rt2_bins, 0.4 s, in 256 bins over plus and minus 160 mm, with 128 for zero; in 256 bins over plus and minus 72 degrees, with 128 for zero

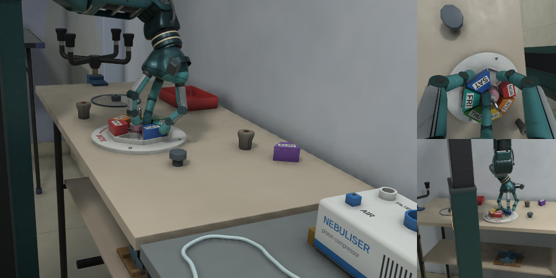R 152 247 52, -9 -33 -94, -94 -28 18, 47, tips 0 -34 152, 26 15 151, -28 16 151. Base. Camera 817 -460 338, -56 77 -31, 80 60 5

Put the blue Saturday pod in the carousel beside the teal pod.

0 136 133 159 132 126 130 157 128 128 128 130 129 129 128 128 128 128 128 128
